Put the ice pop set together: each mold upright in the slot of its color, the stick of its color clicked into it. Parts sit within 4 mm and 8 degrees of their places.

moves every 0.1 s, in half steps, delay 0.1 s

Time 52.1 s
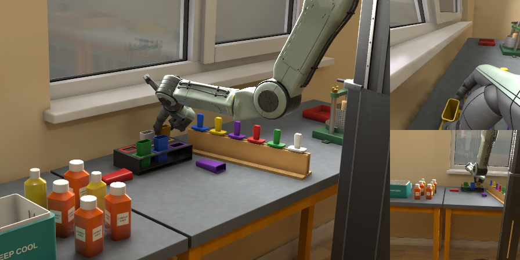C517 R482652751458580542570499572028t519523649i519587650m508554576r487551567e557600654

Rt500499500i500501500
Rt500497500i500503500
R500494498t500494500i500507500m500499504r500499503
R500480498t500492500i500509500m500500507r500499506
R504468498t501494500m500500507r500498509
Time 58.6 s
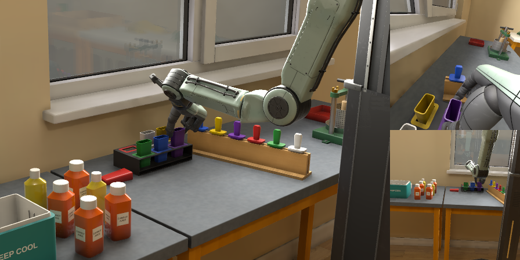C517 R493651741469588535572498570027t520523648i520584650m508554575r487551567e563602649

R498504500t500506499i500494499
R498506500t500502500i500498500
R500506500t500499500i500501500
hold
R502502498t500499500i500501500
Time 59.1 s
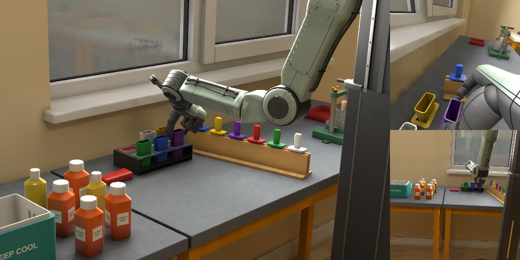C517 R492652741469588535572498570029t520522649i519586650m508554575r487551567e563602649

Rt500499500i500501500
R500498500t500497500i500503500
R500494500t500494500i500508500m500499504r500499503
R500480500t500492500i500510500m500498508r500497507
R498464500500498500500m500498509r500497508
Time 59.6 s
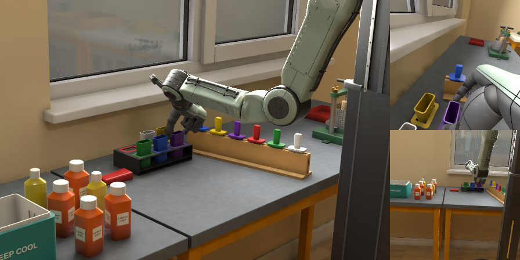C517 R493650741469588535572498570038t519516649i519594650m508553579r487550571e563602649

R494450497496488496500t500497500m500499508r500498507
R489446489491476491500t500501500m500500506r500500505
R472446472489462485500r500500504
R454452454488452481500t500502500
R441464441488448477500m499500501r500500501
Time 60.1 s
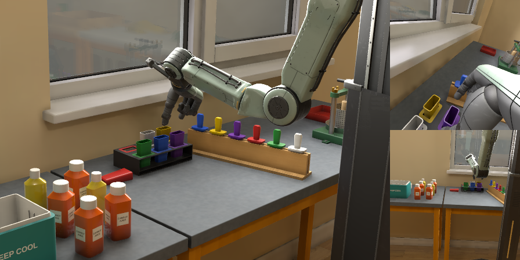C517 R486636734471594519549498587041t519515649i519597650m508552589r487548579e562602649

R434478435488446475500
R434494433492446475500
R434506431494446474500
R434518431496446474500
R436530433500446474500
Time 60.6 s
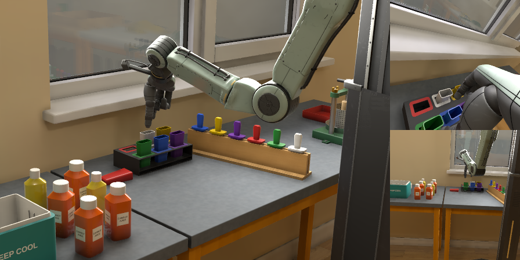C517 R468635715492600501499499600040t519515649i519597650m507552589r487548580e554599648

R440544437504446474500
R447556442506446473500
R456568452508446475500
R467576461508448479500
R480574476511454483500
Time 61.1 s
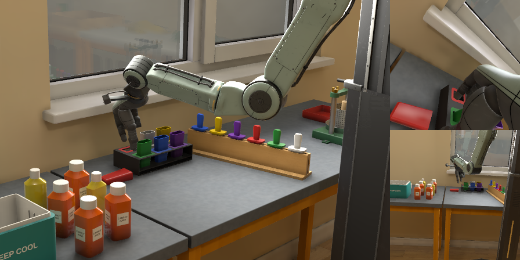C517 R455652701516598509449500586040t519515649i519597650m507552589r487548580e548598645

R491562487509464487500
R497536494505480494500
R500512500
hold
hold
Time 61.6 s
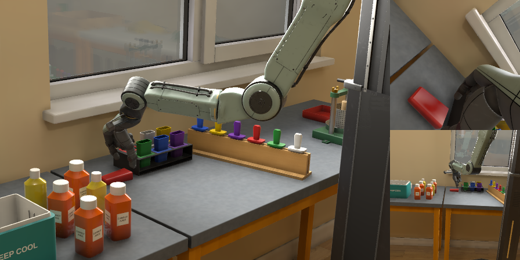C517 R454660699520596517435500576040t519515649i519597650m507552589r487548580e548598644

R502524500t500502500i500498500
R502548500t500505500i500495500
R502550500
R500538500500500502500t500504500i500495500
R500520500t500504500i500494500
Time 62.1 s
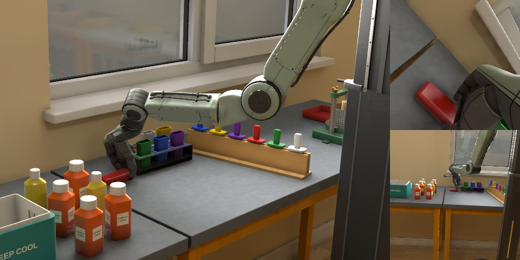C517 R454670699520597517435500576033t519520649i520592650m507552589r487548580e547597644

Ri500494500
Rt500503500i500494500
Rt500504500i500494500
R500496500498500500500t500504500i500493500
R498478496494500504500t500501500i500497499
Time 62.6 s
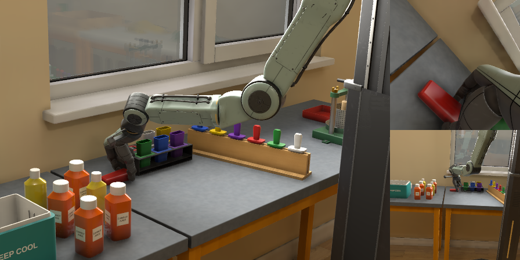C517 R454671699519597516435500576027t519523649i520586651m507552589r487548580e547597644

R493454493491500511500m500501499r500500499
R485434485485500517500r500500498
R478422480482500520500m500500498
R472428476484500519500
R472446476485500515500
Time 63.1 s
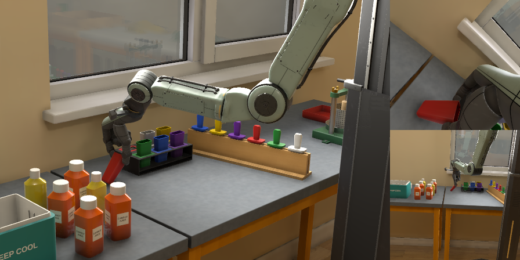C517 R449653694503600504435499576028t519522649i520585650m508552587r487548578e551599644

R483470485491500509500
hold
hold
hold
R500482502502482498500t501506499i500495499m500500499r500501499
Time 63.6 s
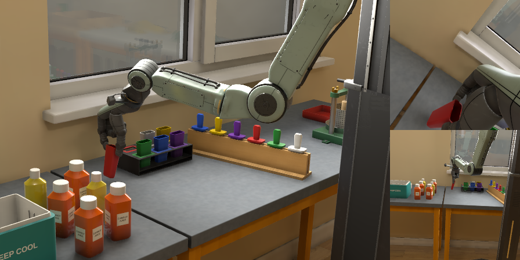C517 R446649692499600500435500576028t519522649i520585650m508552587r487548578e551599644

R500462504504464498500t501508499i501493499m501500496r500500496
R503454512504454498500t501508499
R508452519504448496500t501508499i501492499m500500496r500500497
R509452529506446497500m500500496r500500497
R509456535506444499500r500501497
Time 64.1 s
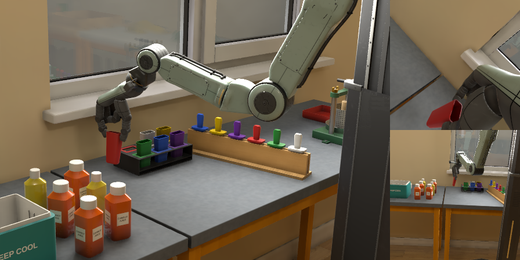C517 R448637697501600505409499541026t520523649i520585650m508552581r487549573e552599649

R512462541506444497500m500500496r500501497
R512468547506444499500
R514478549504444500500t500508499m500501497r500501497
R517484555504444500500
R517490557506442501500
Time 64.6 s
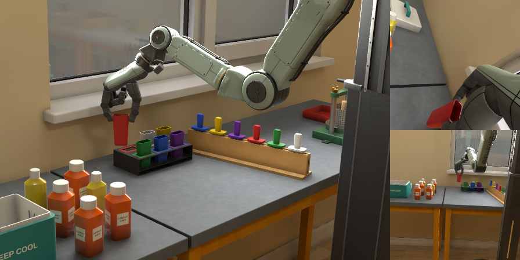C517 R451630710497599510401499487027t520523649i520585650m508553577r487550568e549594662

R517500559506442503500m500501499r499502499
R517508557506442503500
R517516553504444504500
R514524545504448502500
R511532529504460502500
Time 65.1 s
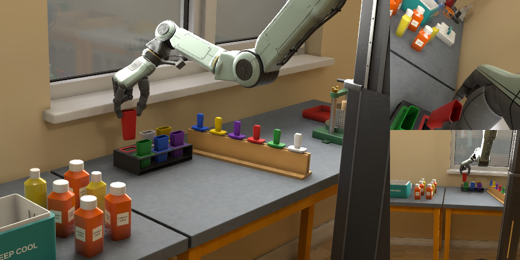C517 R456633725488599512422498437027t519523649i520585650m508554576r486552567e543582680

R505532512502476502500
R502518504502490502500
hold
hold
hold
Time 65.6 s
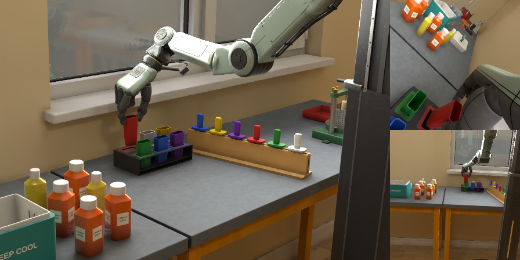C517 R456637726485598511430498429027t519523649i520585650m508554576r486552567e541579683

R500516498502500502500
R500530496503502506500
R502540496
R502544498
R500540500
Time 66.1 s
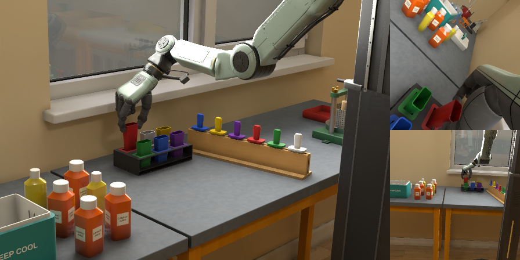C517 R456646726483598513429497429027t519523649i520585650m508554576r486552567e543581682

R500534500
R500520500
hold
hold
hold
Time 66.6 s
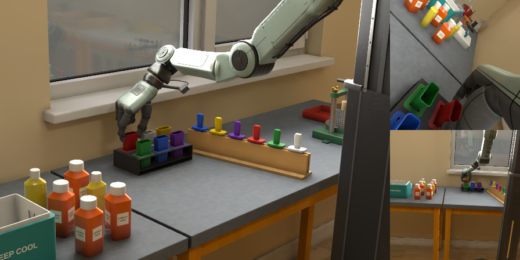C517 R456650726483598513429497429027t519523649i520585650m508554576r486552567e542580682

hold
R500504500t500504499i500496499
R500506500t501500500i500499500
R500506500t500499500i500501500
R500504498
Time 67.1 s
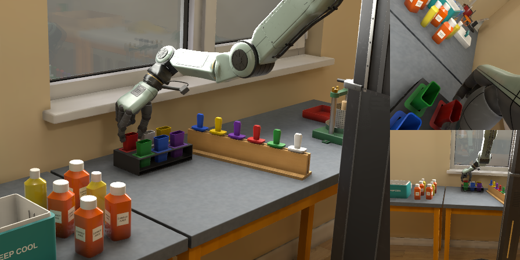C517 R456651726483598513429497429029t520522649i520585650m508554576r486552567e542580682

R500502498t500499500i500501500
Rt500499500i500501500
R500498500t500495500i500506500m500500501r500500501
R500494500t500493500i500509500m500499506r500498505
R502478500m500498509r500499506
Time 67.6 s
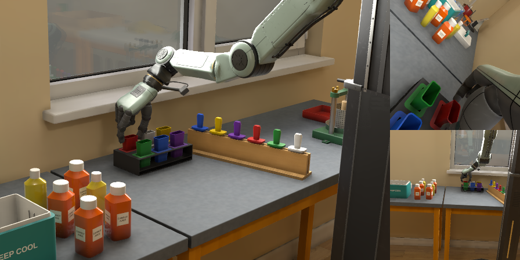C517 R456651726483598513429497429036t520518649i519592650m508554578r486551569e542580682

R504464500500502500500m500498509r500499506
R516462501500512500500t500499500m500500507r501499506
R528466500500522498500t500501500m500501505r501498505
R524480498498518498500t500502500r501498504
R510492497
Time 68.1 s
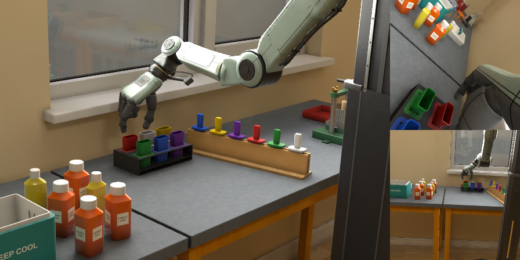C517 R461642726485598514422497438039t520515649i519595650m508553589r487549578e548587677

R500500500500502500500
hold
R500500500t500501500i500499500r500500501
R522494498500514500500t500504500i500495500
R548490496498532498500t500508500i500492500
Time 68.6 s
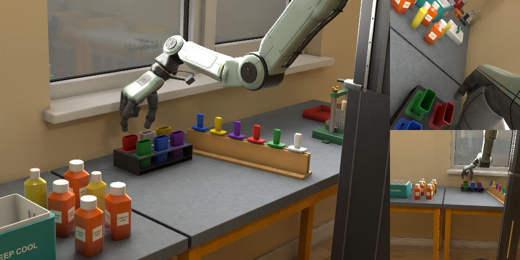C517 R462642726486598515418497442037t519517649i519594650m508553589r487548580e550589675

R564488495498542498500t500510500i500490500
R574488498498548498500t500511500
R580492497496554498500t500508500i501494500
R586492497496558498500t500503500i501495500
R592492496496560498500t500499500i500498500
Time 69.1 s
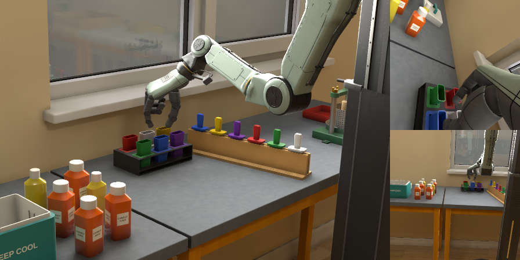C517 R484639724495599516401497487018t520530649i520582650m508553589r487548580e568602659

R594492498496562498500t500504499i500494499m500500499r500500498
R594494498496562498500t500502500i500499500m499500500r499500500
R594494498496562498500t500503499i500497499r499500500
R594496498494562499500t500499500i500502500m500500501r500500501
R594496498496562498500t500499500
